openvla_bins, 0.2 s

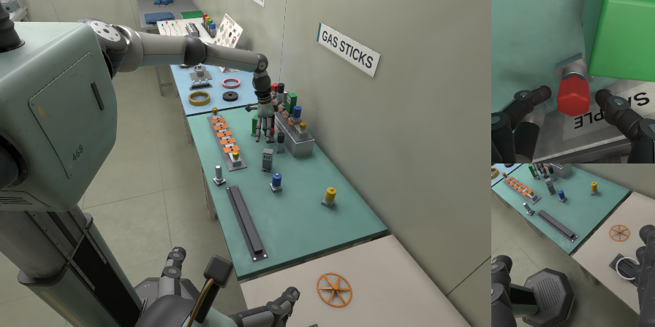R -22 148 339, 28 -8 96, 90 37 -23, 126, tips 0 -75 145, 23 74 147, 0 74 147, -23 74 147. L 113 -153 1279, 20 79 58, 37 -61 70, 46, tips 0 33 145, 23 -102 129, 0 -31 147, -23 -100 132. Base. Camera 798, 0 -75 -67

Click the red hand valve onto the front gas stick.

128 128 128 128 128 128 255 128 128 128 128 128 128 128 128 128 128 128 128 129 129 128 128 128 128 93 128 128 128 128 128 128 128 128 128 128 128 128 128 128 128
